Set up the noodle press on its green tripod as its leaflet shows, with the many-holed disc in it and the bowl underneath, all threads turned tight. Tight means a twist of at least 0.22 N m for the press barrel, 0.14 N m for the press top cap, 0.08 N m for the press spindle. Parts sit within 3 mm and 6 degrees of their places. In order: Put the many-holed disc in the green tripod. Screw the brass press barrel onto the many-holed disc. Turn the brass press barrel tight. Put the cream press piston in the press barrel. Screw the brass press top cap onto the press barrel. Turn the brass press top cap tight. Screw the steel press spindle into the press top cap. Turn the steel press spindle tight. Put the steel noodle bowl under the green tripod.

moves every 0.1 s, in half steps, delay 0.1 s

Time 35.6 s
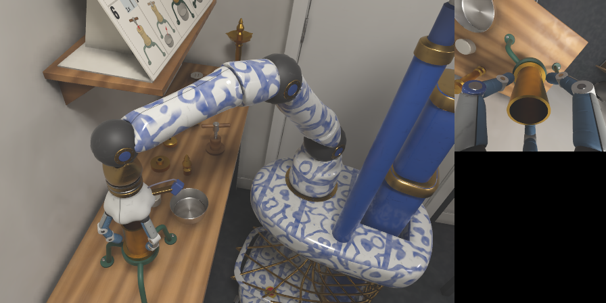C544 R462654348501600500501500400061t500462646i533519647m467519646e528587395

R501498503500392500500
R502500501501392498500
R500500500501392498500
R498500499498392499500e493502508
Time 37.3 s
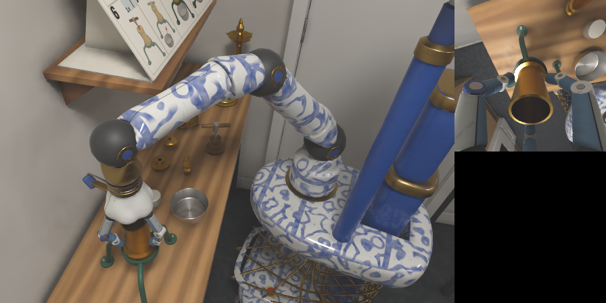C544 R462654348501600500582499558055t500464646i530518647m469518646e522588402

Rt500504500m504498500
Rt500504500i499500500m504498500
Rt500505499i492495497m507496498
Rt500516494i477487489m520488491
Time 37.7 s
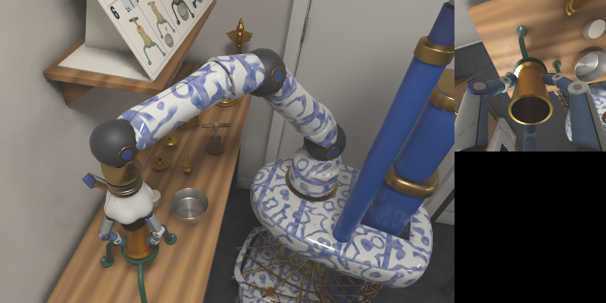C544 R462653349501600501582499557049t500467646i528517647m473516647e522588402

R500500500500502500500t500526489i466480480m531482482
R500500500500516500500t500524490i468482482m529483484
R501500498500534500500t500522491i471483484m527484485
R503500499500566500500t500521491i472484485m526484486
R502500501500594500500t500520492i473484486m524485487
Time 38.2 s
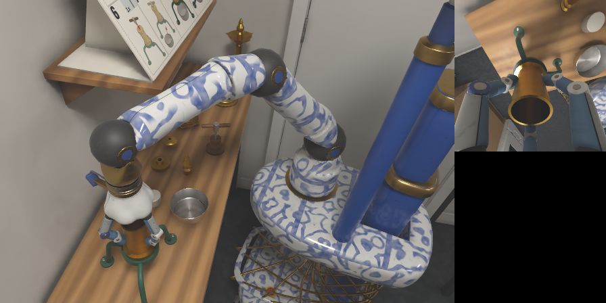C544 R462654349501600500591499541045t500469646i527515646m474515646e523588402

R500500500500606500500i473485487m524485488
R500500500500608500500t500520492m523486488
R503500499500608500500
R503500499500608500500
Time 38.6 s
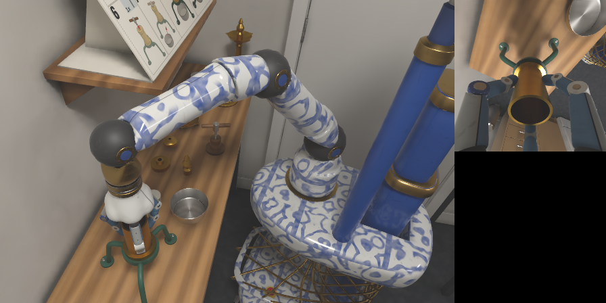C544 R462654349501600500596499472045t500469646i527515646m474515646e524587400

R503498499500606500500
R503498499500608500500e514498479
R502500501500608500500
R503498499502608501500
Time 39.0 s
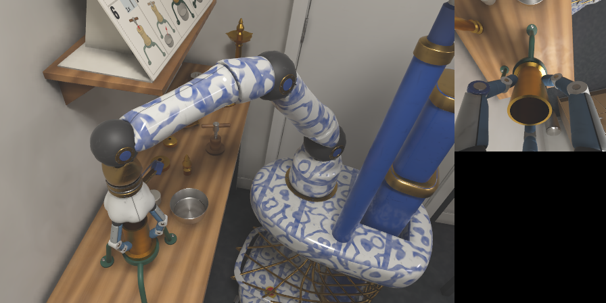C544 R462654349501600500536499407045t500468646i526515646m474514646e528587396

R503498499500608500500
R503498499500608500500
R502498501500608500500
R503498499500608500500i476485487m526486487
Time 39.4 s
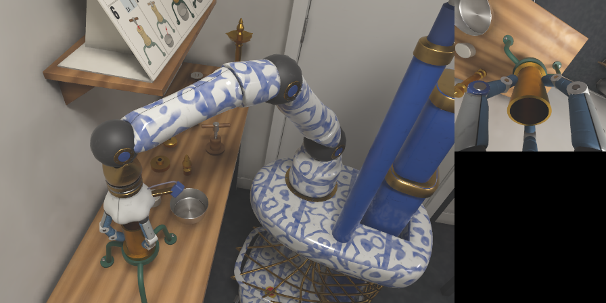C544 R462654349501600500465500406045t500469646i525515646m473514646e529587393

R503498499500608500500
R503498499500608500500
R504498499502608501500
R504498499502608501500
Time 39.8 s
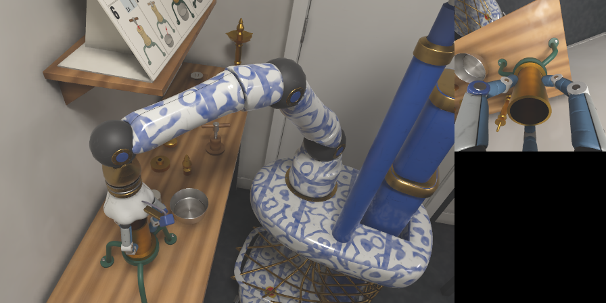C544 R462654349501600500408501461045t500469646i525515646m473515646e531587391

R503498499500608500500e513502481
R503498499500608500500
R505498498500608500500
R505498498500608500500
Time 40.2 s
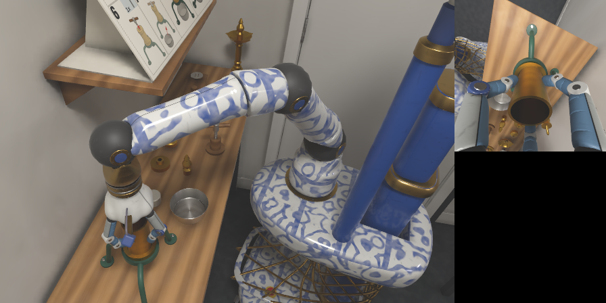C544 R462654349501600500414501551045t500469645i526516646m474516646e533588386

R503498497502608501500
R503498497502608501500t500518493i475484487m524484488
R503498499500608500500
R503498499500608500500
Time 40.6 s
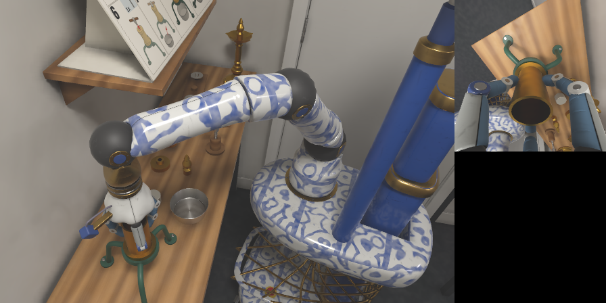C544 R462654349501600501468500595045t500470645i527516646m474516646e534588384

R503498497500608500500
R503498497500610500500e512508479
R505498498502608501500
R503498497502604501500i473486487m522484488
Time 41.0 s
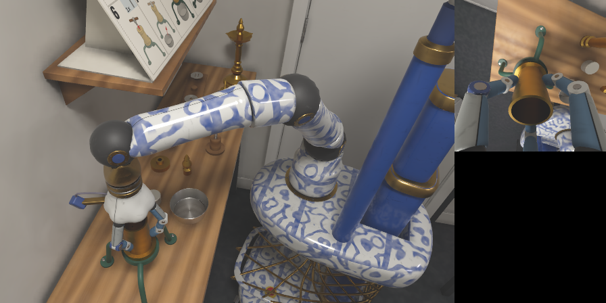C544 R462654349501600500557499582045t500469646i527515646m475516646e537590379

R503498499500578500500
R503498499500548500500
R503500499500524500500
hold
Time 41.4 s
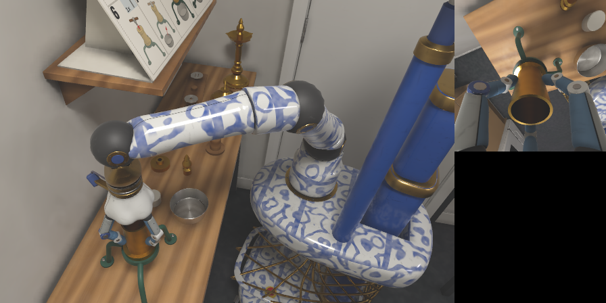C544 R462654349501600500589499546045t500469646i527514646m475515646e537591378

hold
Rt500515494i479490491m517488492
Rt500505499i492496498m506496498
Rt500499500i501500500m499500500
Rt500499500i501501500m499501500
R503500499t500499500i501501500m498501500
Rt500498500i501501500m498501500
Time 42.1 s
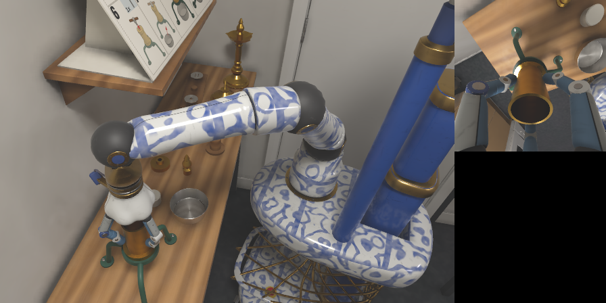C544 R462654349501600500590499543050t500466646i530515647m474516646e538591377

Rt500496500i503503500m495502500
Rt500495500i504504500
Ri503503500m496502501
Rt500499501i501502500m497501501
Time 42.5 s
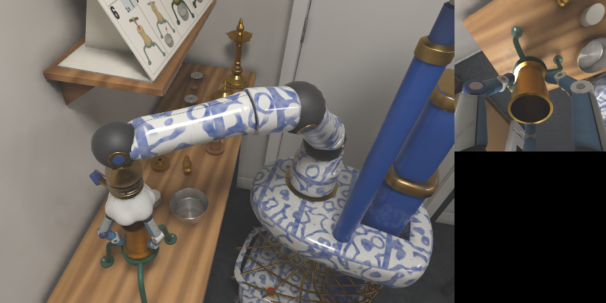C544 R462654348501600500590499543058t500462646i533518647m469518646e538591377

R500500500500498500500
R500500500500484500500t500501500
R500498500500466500500
R499498502500434500500
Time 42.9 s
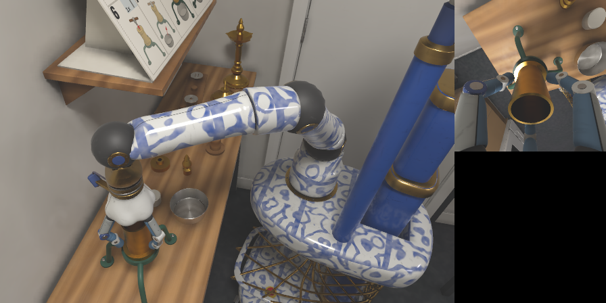C544 R462654348501600500584499554060t500462647i533519647m467519647e537591378

R499498502500406500500
R499498502500394500500
R500500500500392500500
R500500500501392498500
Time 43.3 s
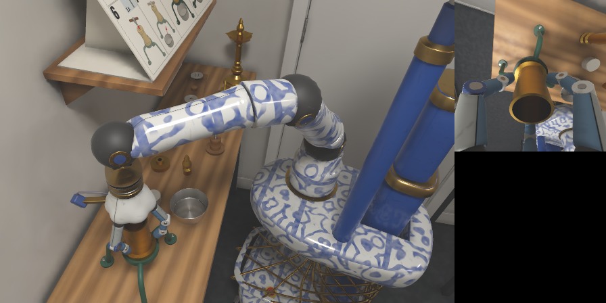C544 R462654349501600500533499594060t500462646i533520647m467519647e536589381

R500498500499392497500
R500500500498392499500e496496511
R500500500500394500500
R500498500500392500500
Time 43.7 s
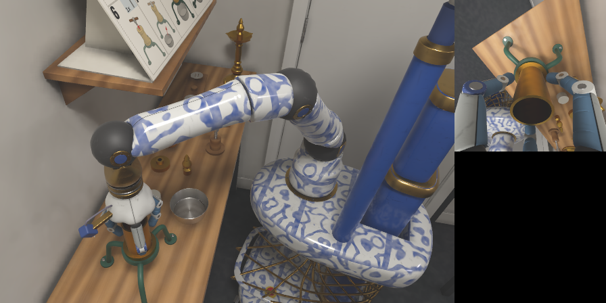C544 R462654348501600500453500588060t500462646i533520647m467519647e535588384

R499498502498392499500
R499500502500392500500
R500500500501394498500
R500500500501392498500
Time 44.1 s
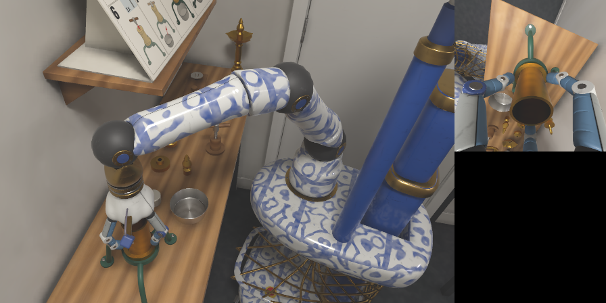C544 R462654348500600501403500526060t500462646i533520647m467519647e533587388

R500500500500394500500
R500498500498392499500
R500498500501390498500
R500500500500390500500
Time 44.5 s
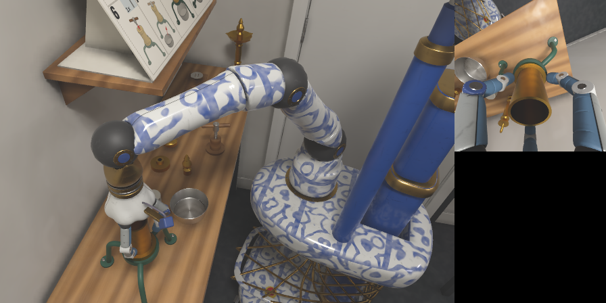C544 R462654348501600500415501448060t500462646i533520647m467519647e531587391

R500500500500392500500
R501498503500392500500e495500509
R500500500501392498500
R501500498501394498500
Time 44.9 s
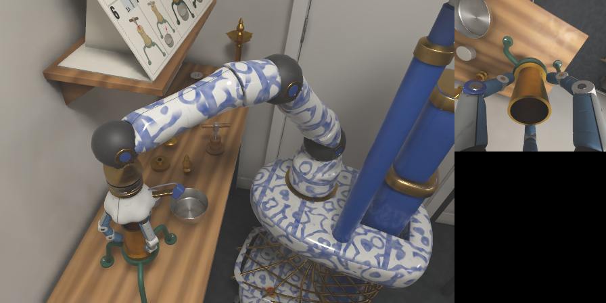C544 R462654348501600500491500400060t500462646i533520647m467519647e529587394

R499500502500392500500
R499498502498392499500
R500498500500392500500
R500500500500390500500
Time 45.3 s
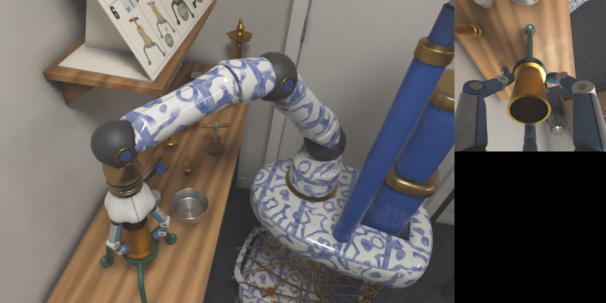C544 R462654348501600500567500426060t500462646i533520647m467519647e526587398

R502500501500392500500
R499500502500392500500
R500500500500392500500
R500500500500392500500
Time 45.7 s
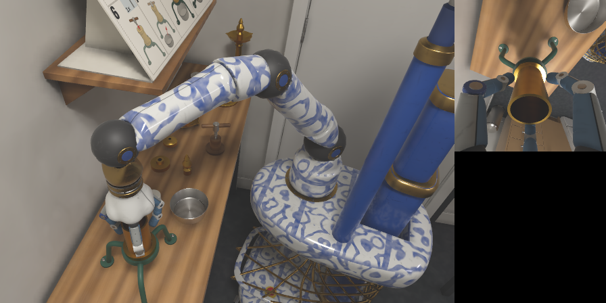C544 R462654348501600500600499499060t500462646i533520647m467519647e524588401

R500500500500398500500e493502508
R500500500500422500500
R500500500500450500500
R500500500500474500500
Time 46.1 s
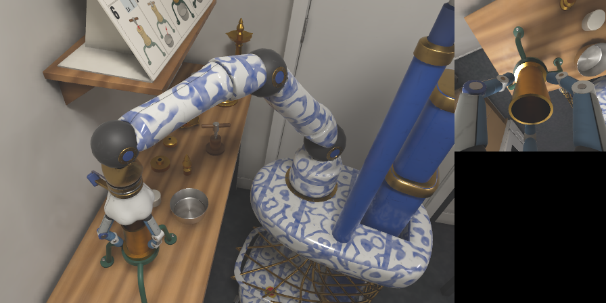C544 R462654348501600500584499555060t500462646i533520647m467519647e522588402

hold
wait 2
Rt500505500i496497500m505497500
hold
Ri496497500
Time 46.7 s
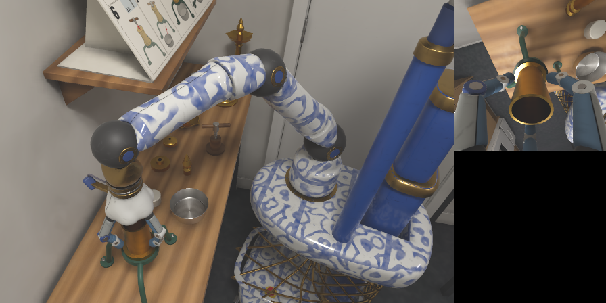C544 R462654348501600500582499558056t500464646i532518647m469518647e522588402

Rt500505500i496498500m504498500
Rt500503500i495498499m505498499
Rt500512496i483491494m516491493
Rt500522491i472483485m528484485
Rt500523490i470482484m529483484
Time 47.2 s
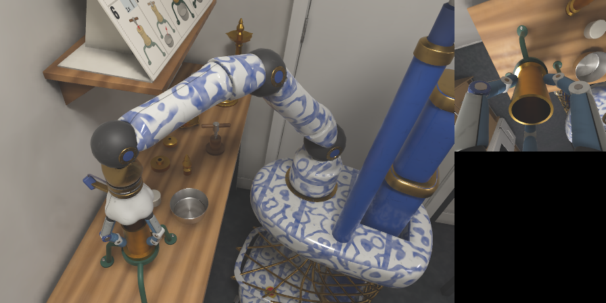C544 R462654348501600500582499558046t500469646i528516646m474515646e522588402

R500498500500508500500t500520492i473484487m526485487
R500498500500524500500t500518493i475485488m524486488
R500498500500550500500t500517493i476486489m522487489
R500498500500582500500i477486489
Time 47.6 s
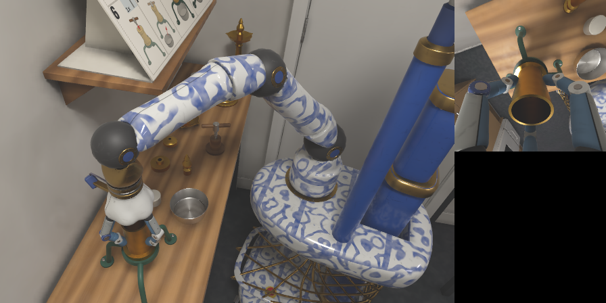C544 R462654348501600500589499546045t500470646i528516646m475515646e523588402

R502498501500600500500t500517494m521488490
R502498501500606500500i477487490
R502498501500606500500
R502498501500608500500
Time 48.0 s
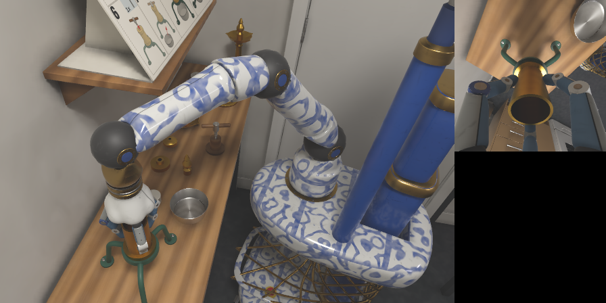C544 R462654348501600500596499473045t500469646i528516646m475514646e525587399

R502498501500608500500
R502498501500608500500
R504498501500608500500t500517493i479488490m521489490
R504498501500608500500e515496482
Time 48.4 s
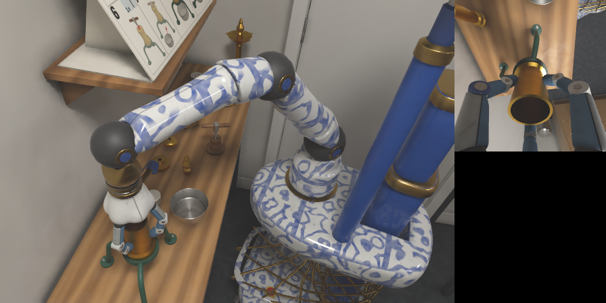C544 R462654348501600500556500417045t500469646i527516646m474514646e526587397

R504498499500606500500i480487491m521489491
R504498499500608500500i479487490m522488490
R504498499500608500500t500519493i478486490m523488489
R504498499500606500500i478485489m524488488
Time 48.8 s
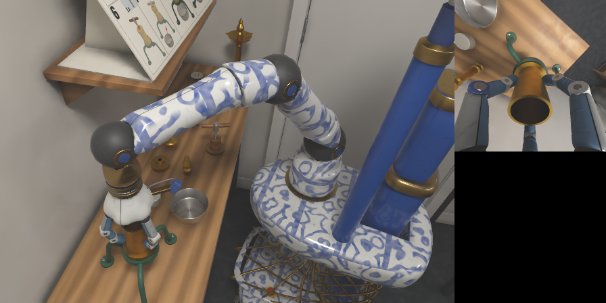C544 R462655349501600500477500403045t500469646i527516646m474514646e529587394

R505498498500606500500
R505498498500608500500
R505498498500608500500
R503498497500608500500
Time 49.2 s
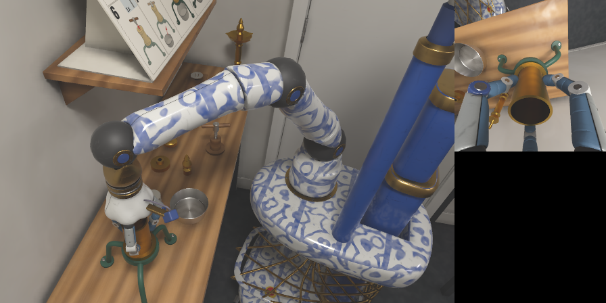C544 R462655349501600500413501450045t500469646i527516646m474514646e531587391

R503498497500606500500
R503498497500606500500t500517493i479485490m523487489e512502479
R503498497500608500500
R504498495500608500500
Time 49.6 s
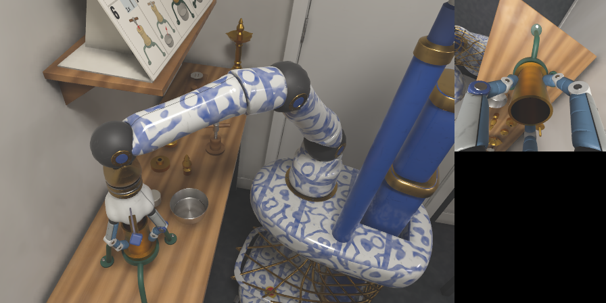C544 R462655349501600500404501529045t500469646i527516646m474515646e532587388

R503496497499608502500
R503496497501606503500
R501496496500608500500
R501498496500606500500
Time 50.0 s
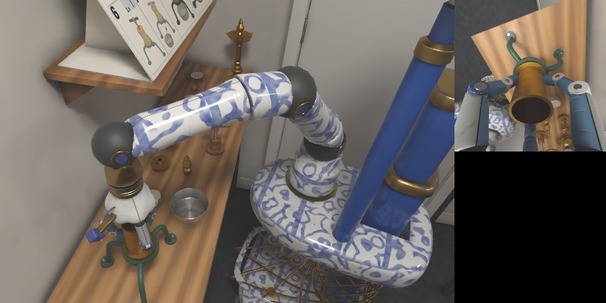C544 R462655349501600501456500590045t500470645i528516646m475515646e535588384

R501498496500608500500
R501496498500606500500
R501496498500596500500i477485489m521486489
R503496499500578500500e509508482
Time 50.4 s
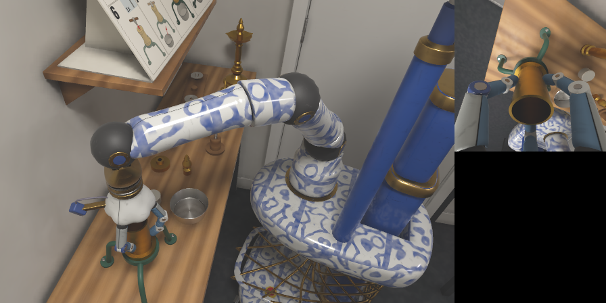C544 R462655349501600500535499594045t500470645i528516646m475515646e536589381

R503496499500566500500
R503496499502560501500
R500498500502554501500t500519493i474487488m520485489
R500498500500546500500i472489487m519484489
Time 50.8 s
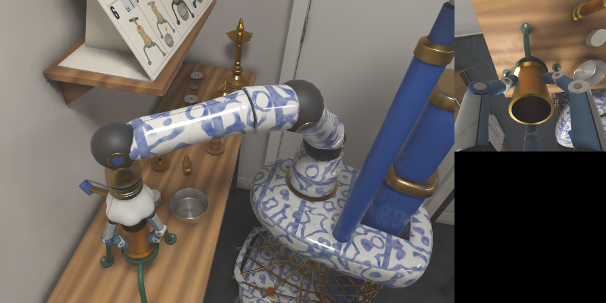C544 R462655348501600500578499563045t500469646i530513646m477516646e537591378

R501498503500532500500i470490487m518482489
R501498503
Ri470492488m516481490
hold
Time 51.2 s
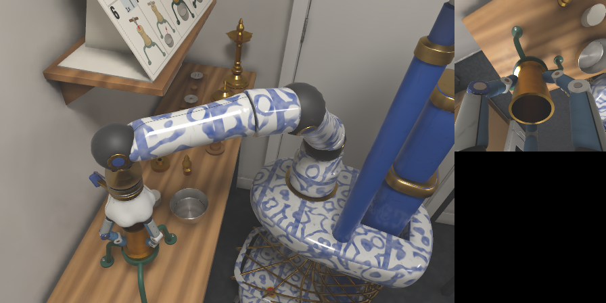C544 R462655348501600500590499544045t500469646i531512646m478516646e538591377

hold
Rt500510497i485495495m509491496
Rt500501500i500499500m501500500
Rt500499500i501500500m500501500
Rt500499500i501501500m499501500
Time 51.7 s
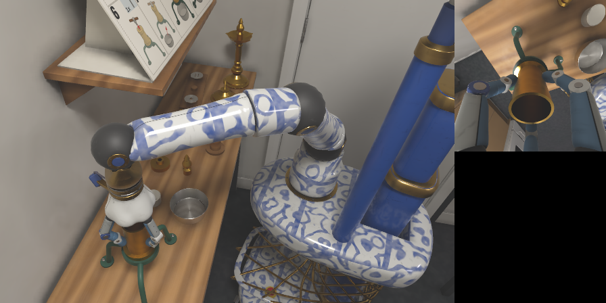C544 R462655348501600500590499544048t500467646i533512647m477517646e538591377

Rt500499500i501501500m498501500
Rt500498500i502502500
Rt500495500i502504500m492503500
Rt500494500i501504500m492502500
Rt500497500i499504500m493501500
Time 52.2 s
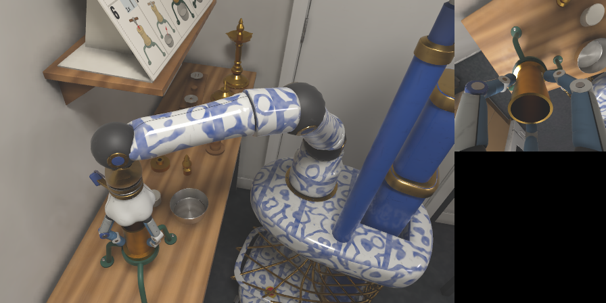C544 R462654349501600500590499543056t500463646i534515647m473519646e537591377

Ri499503500m496500500
R500500500500492500500t500501500
R500500500500476500500
R500500500500462500500
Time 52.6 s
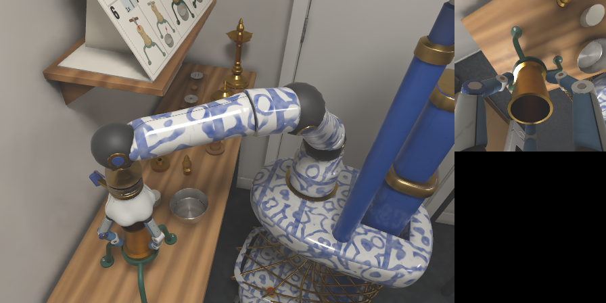C544 R462655349501600501588499547061t500461646i533519647m467520646e537591377

R500498500500452500500
R500498500498446499500
R500498500498444499500
R499500502500448500500
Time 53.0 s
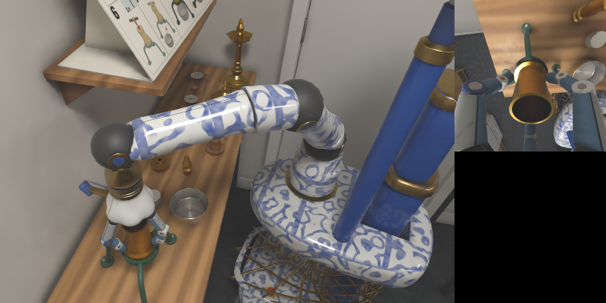C544 R462655348501600500565499576061t500461646i533519647m467520646e536590379

R500500500500454500500
R500500500500470500500
R500498500500488500500
hold
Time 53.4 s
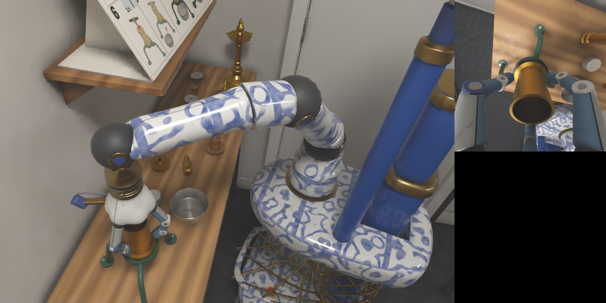C544 R462655348501600500541499591061t500461646i533519647m467520646e536589381

R500500500500500500500
hold
Rt500505500i496498500m504497500
hold
Ri496498500
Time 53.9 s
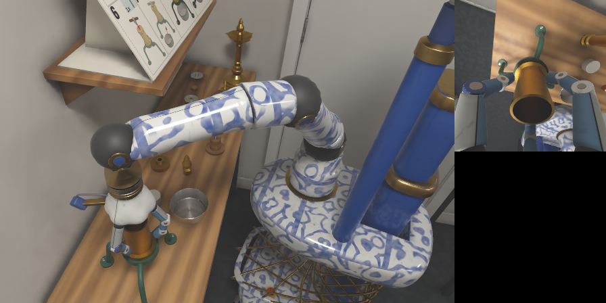C544 R462655348501600500540499592055t500465646i531518647m469518646e536590380

Rt500504500i496498500m504498500
Rt500501500i498499500m501499500
Rt500507498i489494497m510494497
Rt500517493i476487489m522487490
